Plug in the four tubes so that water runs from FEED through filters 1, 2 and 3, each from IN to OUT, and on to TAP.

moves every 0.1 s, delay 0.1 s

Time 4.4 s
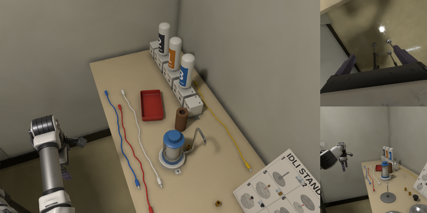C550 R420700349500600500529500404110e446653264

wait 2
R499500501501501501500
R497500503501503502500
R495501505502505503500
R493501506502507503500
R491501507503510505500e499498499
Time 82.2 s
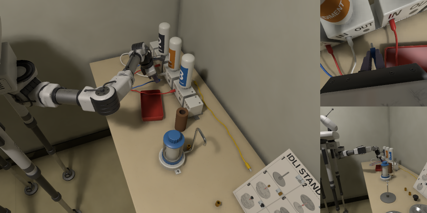C550 R502725486536593510529500404013e454663395

R515511506e503510507
R510504504500499500500e502504506
R506501502
hold
hold
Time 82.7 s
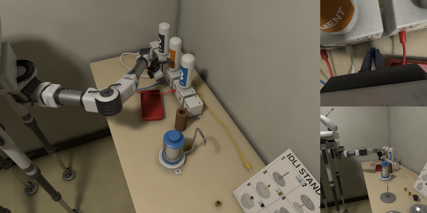C550 R509731489534593514538500407013e455667398

hold
R501500500
R503499501501500499500
R505498502
R506499502
R506500503
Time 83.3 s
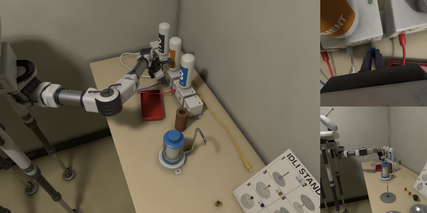C550 R510731489535592514538500407013e456668398

R506500503
R506500503
R506501503
R507501502500500499500
R508501502
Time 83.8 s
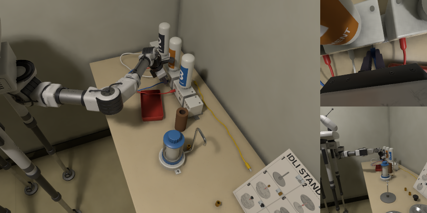C550 R512730490535593514538500407013e456668400

R508501502501500498500
R510502503
R512502503501500497500
R513502503
R513502502501501497500
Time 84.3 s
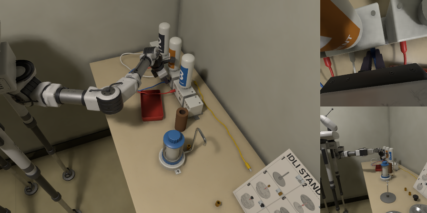C550 R514730491536592514538500408013e456669401

R515502503502501496500
R517502503e501499504
R520502504
R502503501500500500500
hold
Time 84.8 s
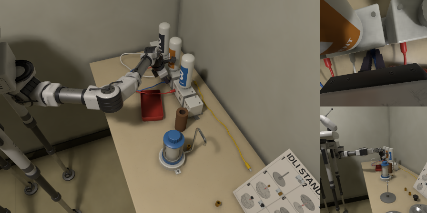C550 R514730491535593514538500407013e456668403

hold
hold
hold
hold
R500503499
R498503499
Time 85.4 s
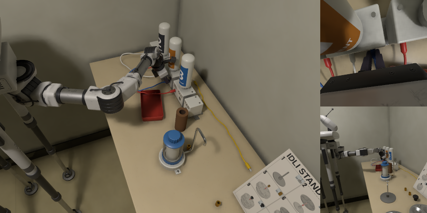C550 R514730491535593514538500407013e456669402

hold
hold
hold
R499502499499500501517
hold
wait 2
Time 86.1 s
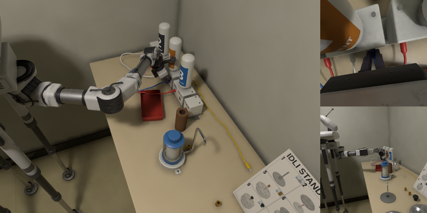C550 R514730491536592514538500408013e456669402

hold
hold
R498497500
R495492499
R491483497
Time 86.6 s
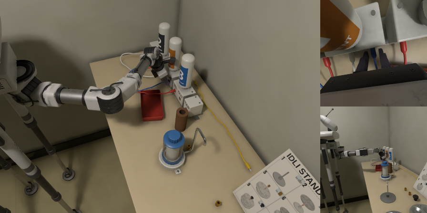C550 R514730491535593514538499408030e456669402

R485476497
R474471499
R463471501
R453472502e494479490
R445474504500500501500e493476491
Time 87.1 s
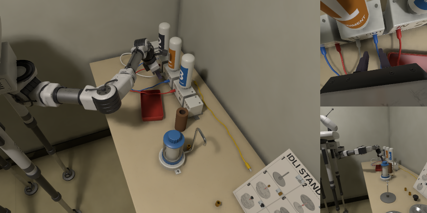C550 R501717490535592514538499408030e455662397

R440475505e494478495
R439476506e495481499
R439476506e495480502
R439476505e495479505
R440476505e495478508
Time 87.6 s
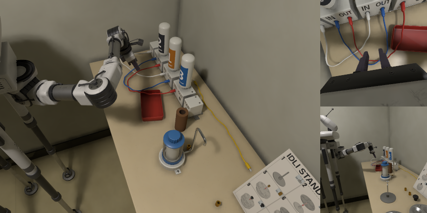C550 R471705492535593514538500408030e452651394

R443478505e497483511
R453482505500500501500e503499514
R465486504e506506513
R480492503e504504509
R491497502
